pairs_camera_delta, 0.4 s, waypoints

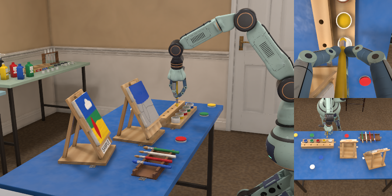R 157 -17 1813, 4 91 41, 58 31 -75, 6, tips 0 -13 146, 10 5 145, -8 5 145. Base. Camera 608, -1 -97 -25

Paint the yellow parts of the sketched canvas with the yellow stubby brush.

position x=-17 y=-16 z=-49 rotation rx=+14.0 ry=-7.9 rz=+3.9 grip=-6 thumb thumb_x=+0 thumb_y=+15 thumb_z=-8 index index_x=-16 index_y=-12 index_z=-12 middle middle_x=+14 middle_y=-11 middle_z=-10 | base forward=+0 left=+0 turn_left=+0.0
